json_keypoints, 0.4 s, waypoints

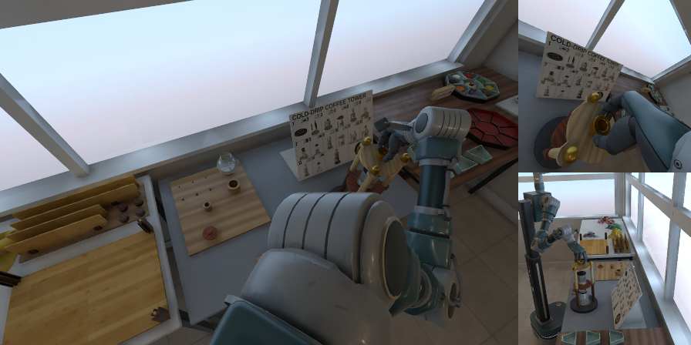R -24 -653 340, -3 -1 -100, 33 -95 0, 32, tips 15 22 124, 24 69 126, 6 69 125, -10 42 56, -22 42 51. Base. Head -61 53. Camera 84 -71 846, 29 -53 -80, -88 -48 0
{"arm": {"points": [-21.0, -651.8, 459.6, -32.8, -628.5, 339.6, -16.0, -677.5, 339.6], "thumb": [15.4, 22.0, 124.4], "index": [24.3, 69.0, 125.5], "middle": [6.3, 68.5, 125.1], "ring": [-10.4, 42.3, 56.0], "little": [-22.0, 41.9, 51.1]}, "base": [0.0, 0.0, 0.000], "head": [-1.070, 0.921]}

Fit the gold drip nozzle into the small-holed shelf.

{"arm": {"points": [-20.2, -651.6, 449.4, -29.5, -635.5, 329.5, -17.6, -670.3, 329.5], "thumb": [16.8, 38.9, 120.4], "index": [22.9, 59.6, 123.3], "middle": [6.1, 61.2, 122.7], "ring": [-10.6, 42.6, 55.7], "little": [-21.6, 41.9, 51.0]}, "base": [-0.1, 0.0, 0.000], "head": [-1.069, 0.921]}
